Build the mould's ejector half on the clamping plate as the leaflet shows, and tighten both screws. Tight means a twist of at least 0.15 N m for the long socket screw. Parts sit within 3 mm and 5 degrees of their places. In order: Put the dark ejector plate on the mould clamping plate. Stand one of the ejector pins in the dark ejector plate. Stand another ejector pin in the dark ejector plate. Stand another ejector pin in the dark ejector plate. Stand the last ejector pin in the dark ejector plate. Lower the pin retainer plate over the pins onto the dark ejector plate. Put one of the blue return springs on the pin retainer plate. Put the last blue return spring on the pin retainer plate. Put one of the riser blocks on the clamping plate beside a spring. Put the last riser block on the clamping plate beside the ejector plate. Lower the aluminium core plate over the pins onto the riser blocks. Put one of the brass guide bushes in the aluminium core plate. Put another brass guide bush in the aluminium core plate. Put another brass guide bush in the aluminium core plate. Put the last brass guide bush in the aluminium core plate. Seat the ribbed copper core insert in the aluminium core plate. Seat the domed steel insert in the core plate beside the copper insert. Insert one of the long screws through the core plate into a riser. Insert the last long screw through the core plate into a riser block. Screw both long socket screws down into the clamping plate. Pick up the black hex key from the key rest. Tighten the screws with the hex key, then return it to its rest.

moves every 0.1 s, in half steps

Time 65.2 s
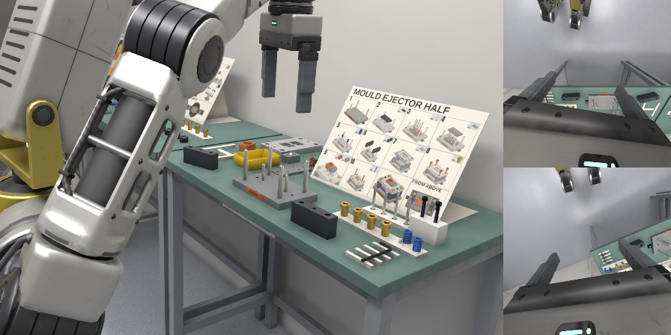C519 R515538438500600500462500592110e482513381 L466537490500600500461500592110e404516500

hold
hold
R500502500e500492496 L500502500e496496501
Re499482492 Le495490504
Re498474488 Le495486508
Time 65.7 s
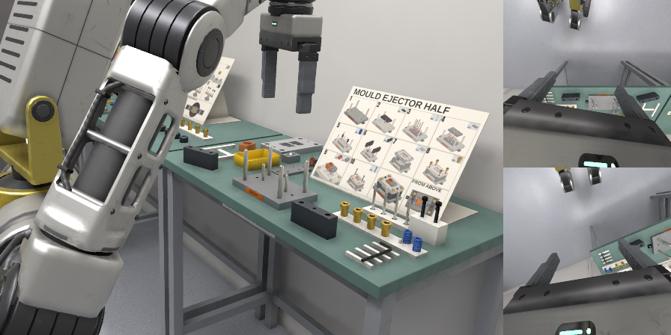C519 R515538438500600500462500592110e482511380 L466537490500600500461500592110e403515500

Re499470485 Le493484509
Re499466485 Le492480512
Re501460485 Le490478514
Re501456485 Le490476514
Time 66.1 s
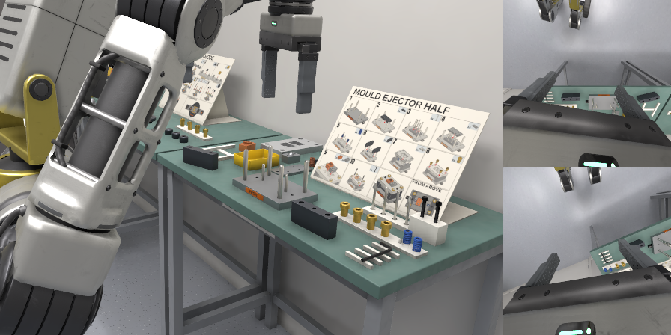C519 R515538438500600500462500592110e482504377 L466537490500600500461500592110e402511502

Re501456487 Le490474514
Re502456489 Le492474514
Re502456489 Le492472514
Re503456490 Le493472515
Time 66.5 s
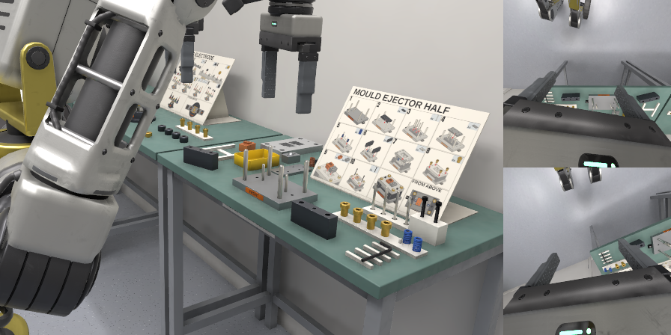C519 R515538438500600500462500592110e482494374 L466537490500600500461500592110e400505505

Re502456493 Le495472515
Re502458495 Le495472515
Re504460494 Le496472512
Re505464496 Le495476510
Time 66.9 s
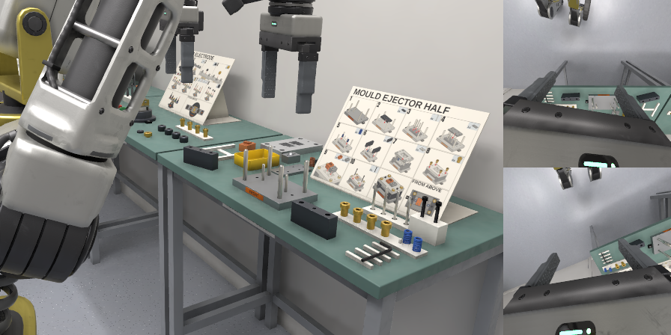C519 R515538437500600500462500592110e483485373 L466537490500600500461500592110e399499508

Re504470499 Le497480510
R500498500e502476499 L500498500e498484507
Re502482499 Le500486504
hold
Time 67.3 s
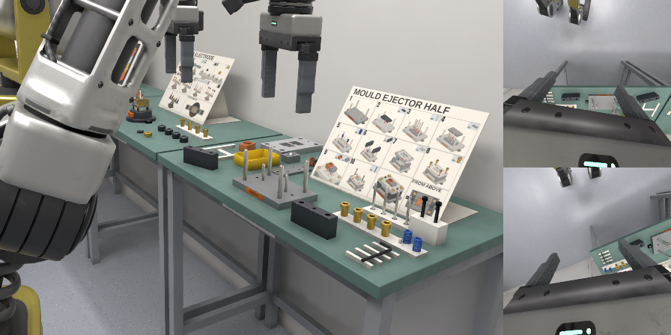C519 R515538437500600500462500592110e483480372 L466537490500600500461500592110e398495510

hold
hold
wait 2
L498498501
L498498505500498500500
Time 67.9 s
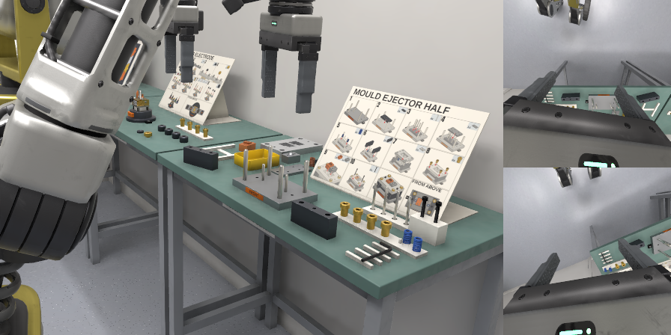C519 R515538437500600500462500592110e483479372 L466537490500600500461500592110e398495510

L495500510499496498500e490498502
L491500516501494497500e484500502
L486500520501492497500e479504501
L483500523501490497500e477510500
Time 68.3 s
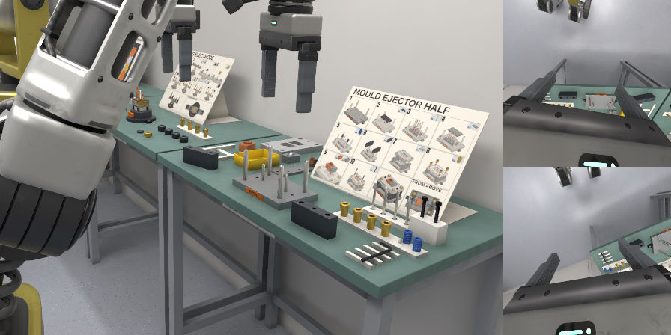C519 R515538437500600500462500592110e483479372 L464537493501600500457500590110e395496510

L483500528500488496500e472512500
L480502531499488496500e468514499
L474504533499486496500e464516501
L473506536499486496500e462520501
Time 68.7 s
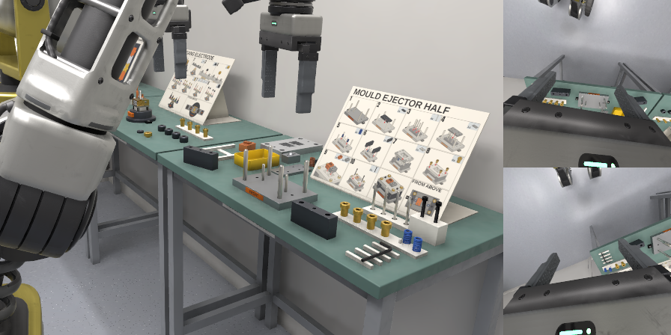C519 R515538437500600500462500592110e483479372 L460537500504600500449502586110e388499510

L471510536498486494500e460524502
L468512535496484495500e460530502
L468516533496484495500e460534502
L469520533494486496500e461538504
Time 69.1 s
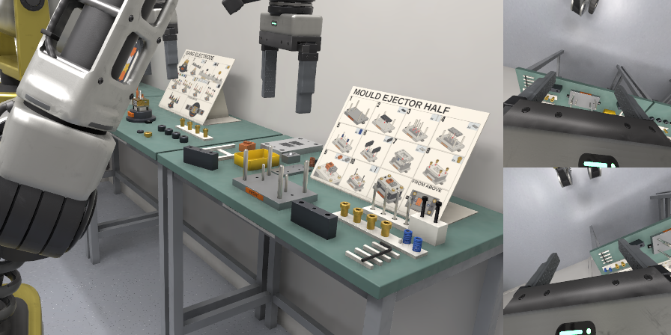C519 R515538437500600500462500592110e483479372 L453540508508600498440507580110e379506511

L471526530492488495500e463540505
L472530528492488495500e466544506
L476532522492490495500
L481536518490492497500
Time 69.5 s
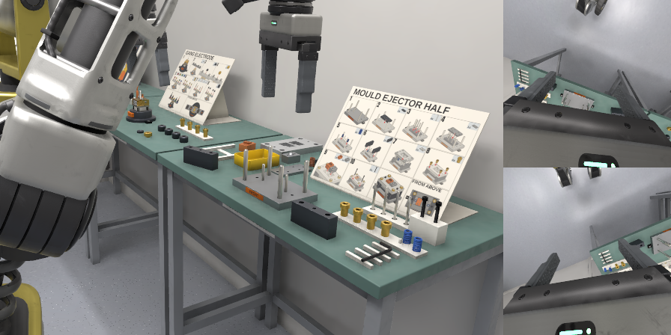C519 R515538437500600500462500592110e483479372 L447546513514599492434515573110e372516513

L485540512490494497500e483554513
L490542508490498497500e488556515
L497542503490500497500e497554516
L504542499491502499500e504550518
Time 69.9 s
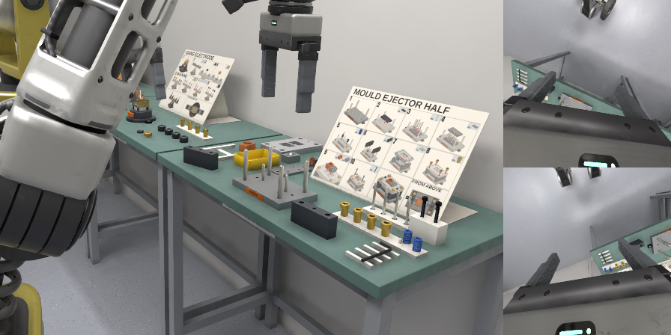C519 R515538438500600500462500592110e483479372 L445555515516597485433522570110e369527515

L509540495491506499500e509548518
L514538491493508498500e516548520
L517536487496510500500e520544520
L520532486498512501500e527534520
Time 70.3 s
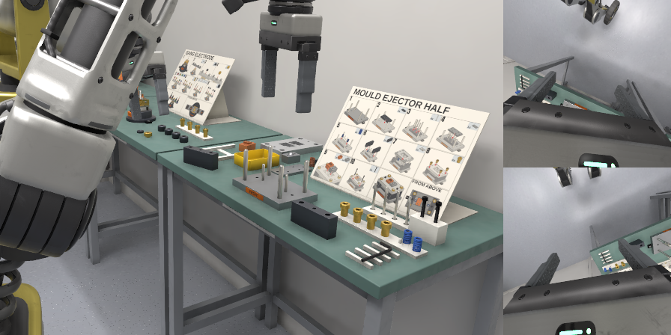C519 R515538438500600500462500592110e483479372 L448564513516596479437527573110e372537519

L522528483499512503500e529528521
L522526483501512502500e528524519
L522522483503514503500e532516518
L522520483505514502500e532512518
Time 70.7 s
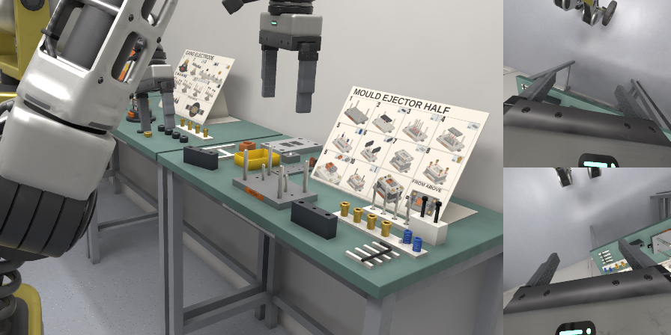C519 R515538437500600500462500592110e483479372 L453569510512597478444525579110e379542523

L522516485508514504500e532506516
L520512486508512504500e531502514
L517510487508512504500
L514508491510512505500
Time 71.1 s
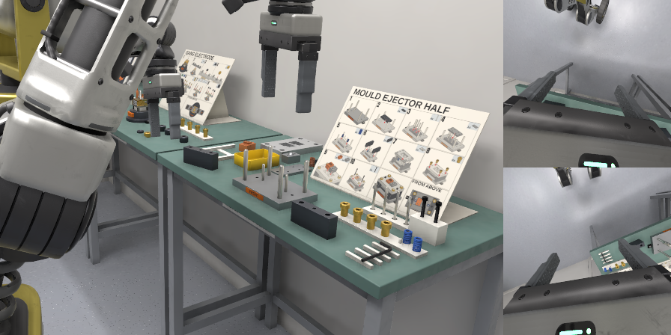C519 R515538437500600500462500592110e483479372 L457572507508598482451519585110e386543526

L512506493512510504500e529496509
L511504496510508505500e524494506
Re502498499 L509504497510508503500e517482505
L508502499510508503500e513480500
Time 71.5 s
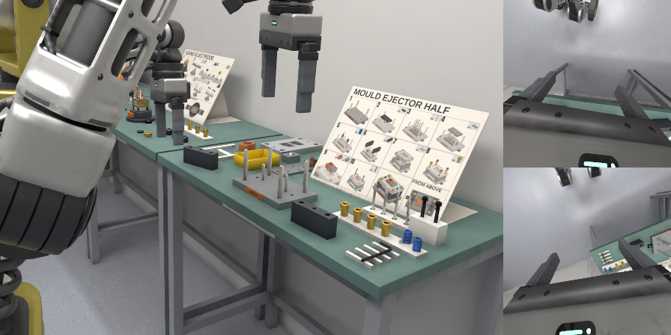C519 R515538437500600500462500592110e484478372 L459574506503599489456511589110e391542528

L506500500511508502500e513480501
L504498500512506504500
L503498501510504503500
L503500501507504502500e506488500
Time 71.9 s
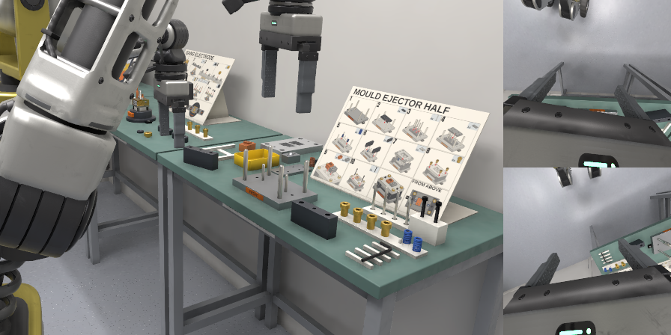C519 R515538437500600500462500592110e484479372 L460573506501600497460503592110e394539528

L501500504505502502500
hold
L500500500503500501500
hold
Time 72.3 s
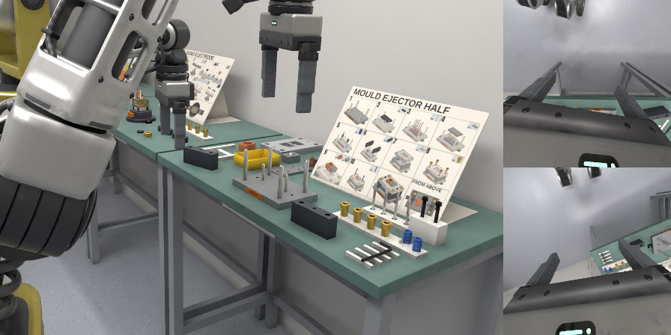C519 R515538437500600500462500592110e484479372 L461573506500600500461500592110e394537529

hold
hold
B500500502
B500500509
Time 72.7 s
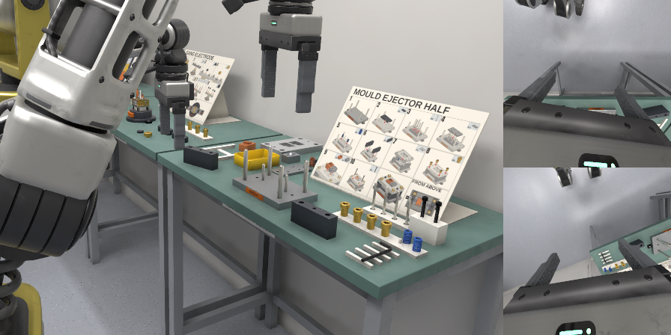C519 R515538438500600500461500592110e484479372 L460573506500600500461500592110e394537529

B500500520
R499500503 B500500532
L498502501 B500500543
B500500553
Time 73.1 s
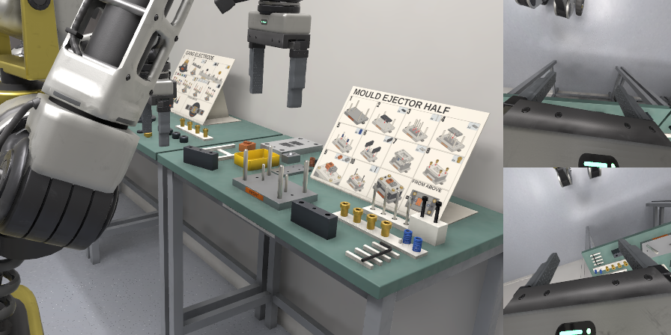C519 R510538448500600500452500588110e486479378 L449573510500600500451500587110e383537526

L498500501 B500500561
B500500568
B500500573
B500500576
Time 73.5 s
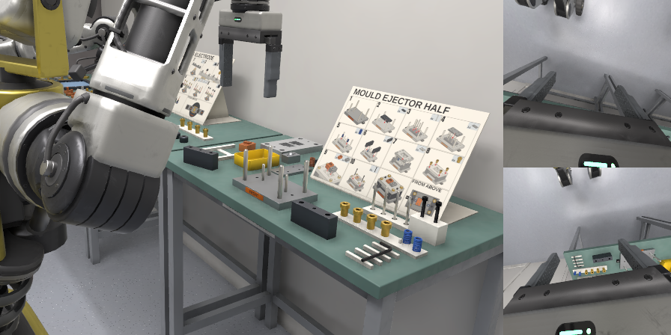C519 R498538465500600500435500576110e489479392 L425573513500600500434500575110e359537515

R498500501 B500500578
B500500579
B500500578
B500500574
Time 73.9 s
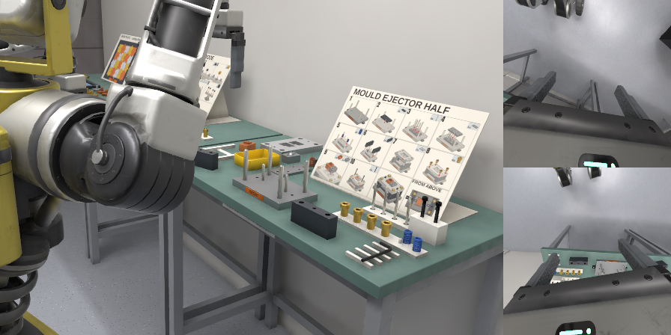C519 R480538481500600500419500558110e489479408 L399573511500600500418500558110e333537498

B500500569
L500500500 B500500563
B500500555
B500500546
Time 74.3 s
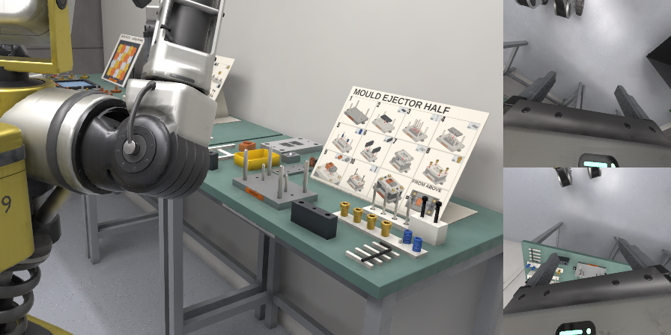C519 R465538491500600500410500543110e486479421 L379573505500600500409500542110e316537479

R502500499 B500500536
B500500525
L503500501 B500500513
R503500501 B502500504
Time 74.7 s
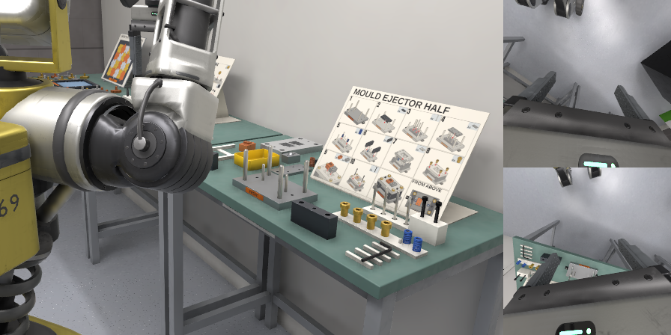C519 R459538493500600500407500537110e484479426 L372573502500600500407500536110e310537470

B508500500
R503500501 B517500499
B526500500
B535500500
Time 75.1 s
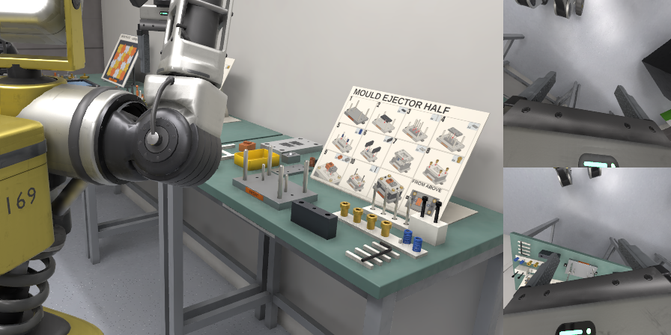C519 R462537501500600500407500537110e487479432 L376573510500600500407500536110e313537477

B542500500
B549500500
B555500500
B561500500
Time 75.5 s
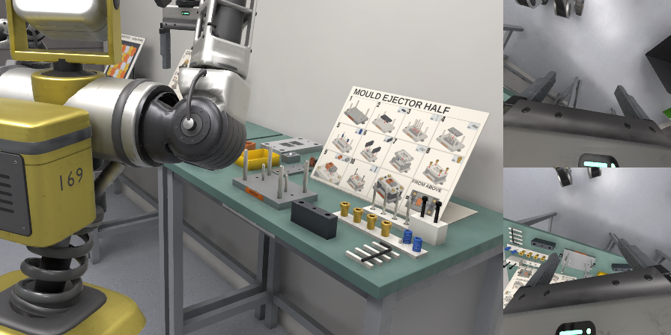C519 R471537521500600500407500537110e495479451 L384573531500600500407500536110e320537496

B565500500
B568500500
B569500500
B570500500
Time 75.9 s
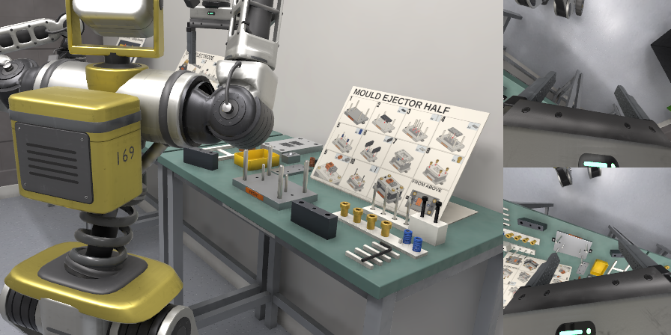C519 R481538549500600500407500537110e505479478 L395573558500600500407500536110e331537523

B570500500
B569500500
B566500500
B562500500
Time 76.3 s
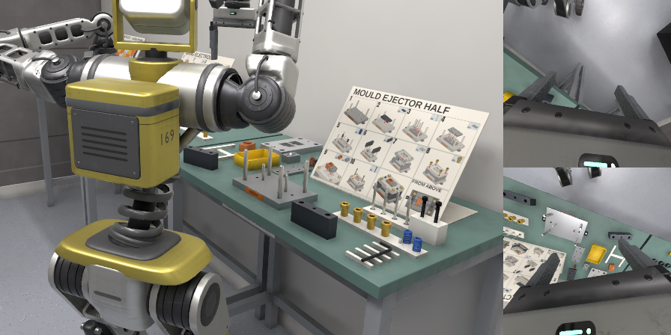C519 R492538577500600500407500537110e516479506 L405573586500600500407500536110e342537551

R499500498 B557500500
B551500500
B545500500
B537500500
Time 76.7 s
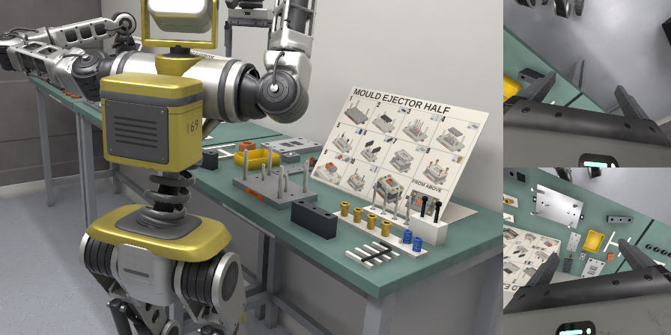C519 R500538597500600500407500537110e524479527 L413573606500600500407500536110e350537572

B529500500
B521500500
B512500500
B504500499
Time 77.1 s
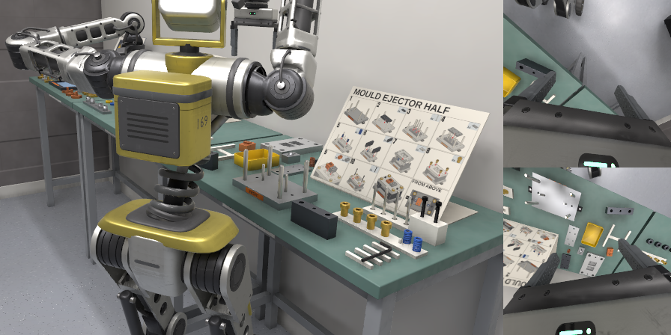C519 R503538604500600500407500537110e528479536 L416574613500600500407500536110e354537581

B500500492
B499500481
L503500501 B500500469
B501500458
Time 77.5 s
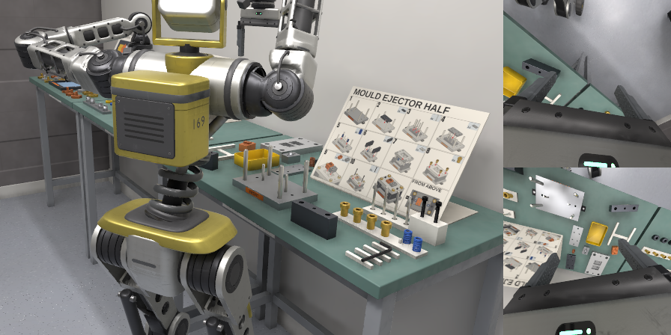C519 R509538600500600500410500543110e529479532 L423573616500600500409500542110e358537586

R502500499 B501500449
L502500499500502500500 B500500440
L502500499 B500500433
R502500499 B500500428
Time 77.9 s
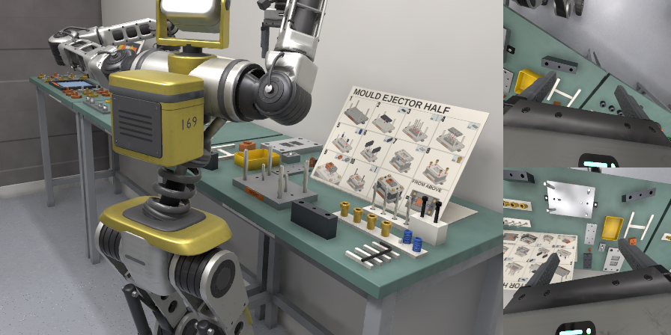C519 R525538591500600500419500559110e532479521 L444573621500600500419500559110e373537604

R502500499 B500500424
B500500422
B500500421
B500500422
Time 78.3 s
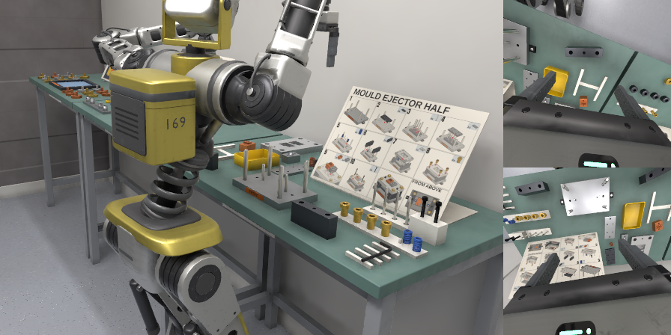C519 R543538574500600500435500576110e533479504 L470573623500600500435500576110e397537623

B500500425
B500500430
B500500437
B500500445
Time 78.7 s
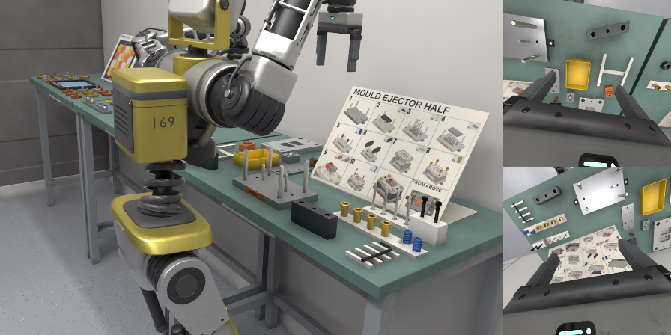C519 R554538557500600500452500588110e530479490 L493573620500600500452500588110e422537634

B500500454
B500500463
R499500503 B500500474
L498500501 B500500486
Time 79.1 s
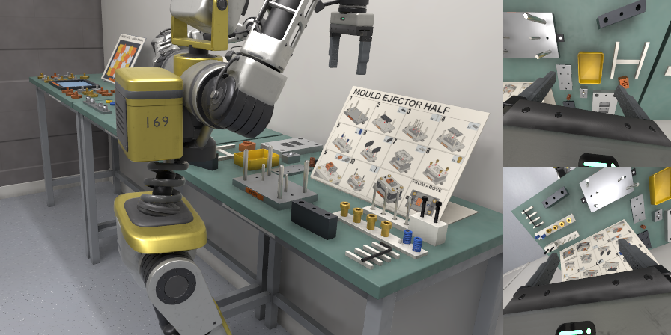C519 R558538548500600500461500592110e527479483 L504573616500600500461500592110e437537638

hold
hold
L498500501500498500500
hold
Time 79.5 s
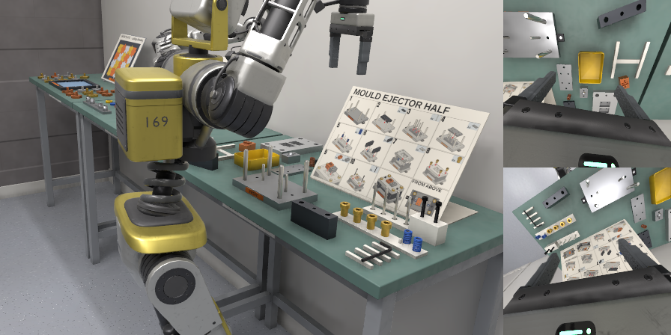C519 R558538548500600500461500592110e527479482 L504573616500600500461500592110e438537638

hold
L515508505500498500500
L532518512500496500493
L561532520500492500500
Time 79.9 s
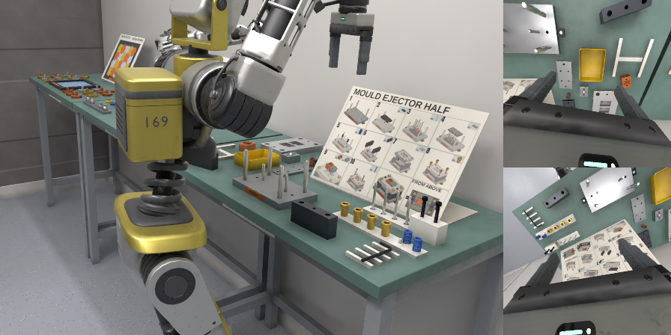C519 R558538548500600500461500592110e527479482 L508576618500600500459500591103e440536639

L584544526500490500487
L600554533500488500500
L608558537500488500494e594484499
L609558536501486497500e598490494
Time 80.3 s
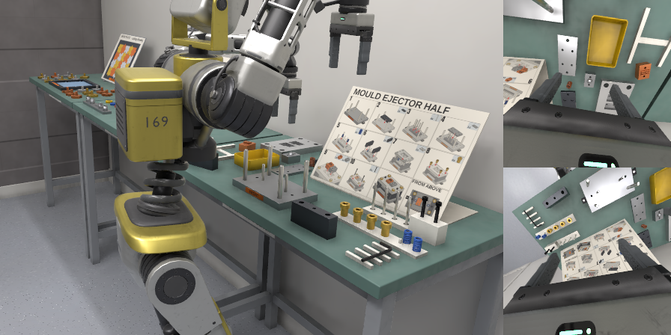C519 R558538548500600500461500592110e527479482 L530588625499600500451500587090e457532640

L609558536501486497494e598494487
L610558538501486497500e604506481
L612558537501486497494
L612560537501486497500
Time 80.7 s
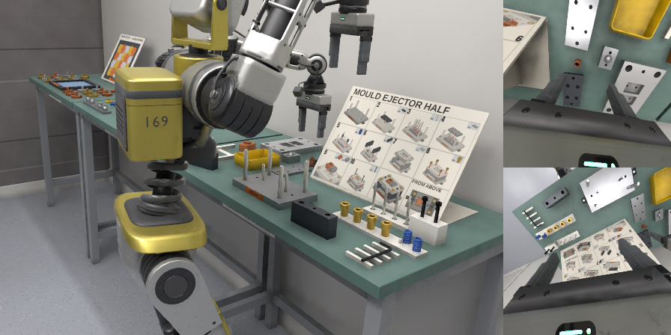C519 R558538548500600500461500592110e527479482 L553600633499600500442500581078e479534636

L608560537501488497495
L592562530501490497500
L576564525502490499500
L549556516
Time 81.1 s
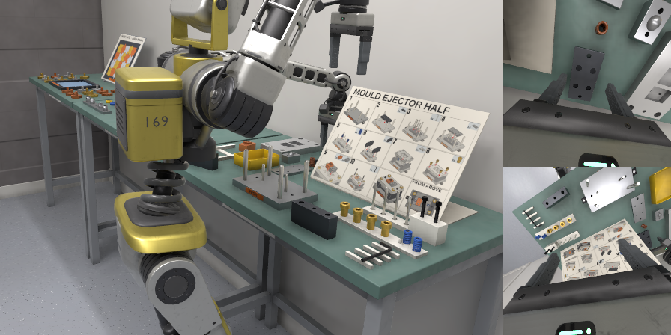C519 R558538548500600500461500592110e527479482 L571614639499600500436500577073e501543624

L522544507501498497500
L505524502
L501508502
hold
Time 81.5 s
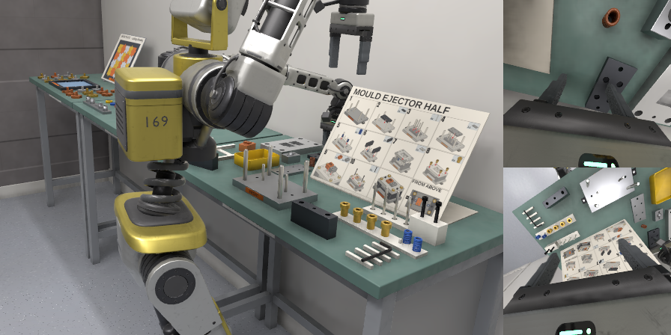C519 R558538548500600500461500592110e527479482 L573618639500600500436500577073e505548621

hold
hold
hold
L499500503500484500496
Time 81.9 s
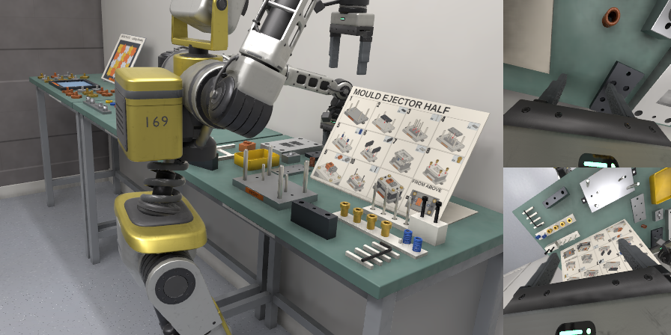C519 R558538548500600500461500592110e527479482 L573618639500600500435500576073e505548621

L496498508500466500488
L493498515500446500500
L492496520500432500492
L492496520498426501500
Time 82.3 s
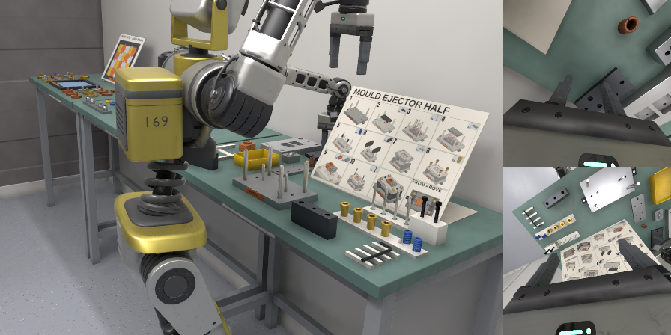C519 R558538548500600500461500592110e527479482 L571618643500600500409500542053e504547622

L492496520500426500492
L492498518500426500500
L491496521500426500492
L491496521500424500500
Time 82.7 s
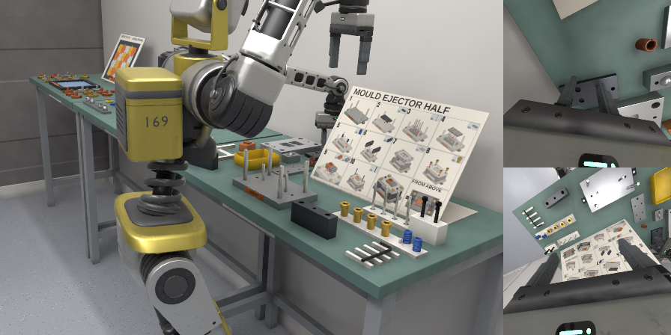C519 R558538548500600500461500592110e527479482 L570617647500600500401500487037e503547622

L491496521500424500492
L492496520500426500500
L492496520499426498492
L492498520500426500500e499494498
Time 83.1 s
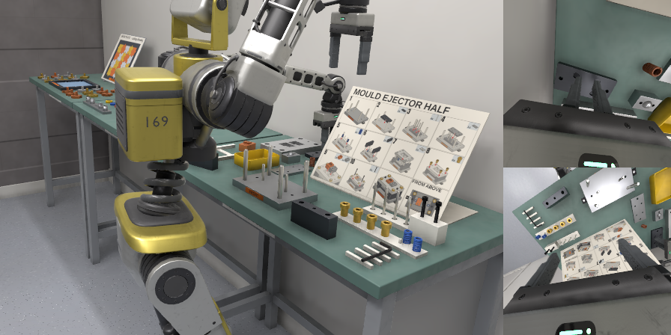C519 R558538548500600500461500592110e527479482 L568616651500600500423500436021e503547623

L491498521500428500497
L495504515500446500500
L495510510500466500500
L499510503500484500500
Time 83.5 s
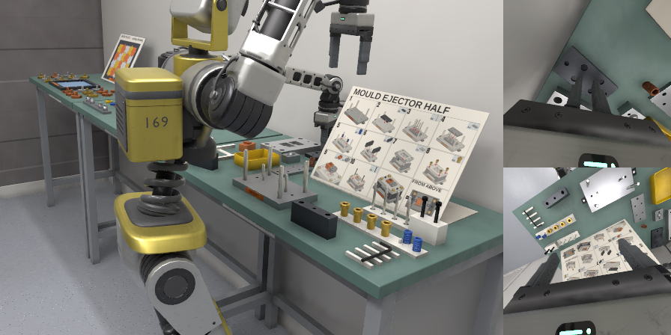C519 R558538548500600500461500592110e527479482 L566617654500600500450500414018e503548622

hold
hold
hold
L500506500
L497510499
